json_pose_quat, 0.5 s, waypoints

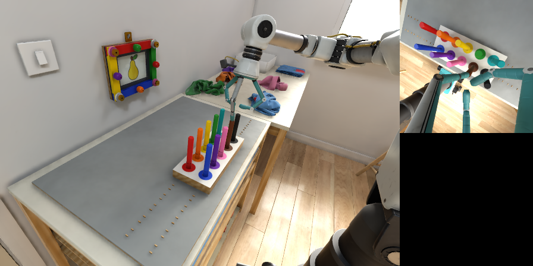R 423 -239 177, 2 26 -96, -7 -96 -26, 10, tips 0 2 199, 13 8 146, -14 8 146. Base. Camera 234 390 529, 37 -75 -56, -86 -50 9
{"arm": {"position": [0.423, -0.239, 0.177], "rotation": [0.133, -0.990, 0.036, -0.004], "gripper": 0.010, "thumb": [0.000, 0.002, 0.199], "index": [0.013, 0.008, 0.146], "middle": [-0.014, 0.008, 0.146]}, "base": [0.000, 0.000, 0.000]}

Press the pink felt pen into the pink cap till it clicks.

{"arm": {"position": [0.422, -0.180, 0.179], "rotation": [0.131, -0.991, 0.036, -0.005], "gripper": 0.008, "thumb": [0.000, 0.000, 0.200], "index": [0.013, 0.008, 0.147]}}
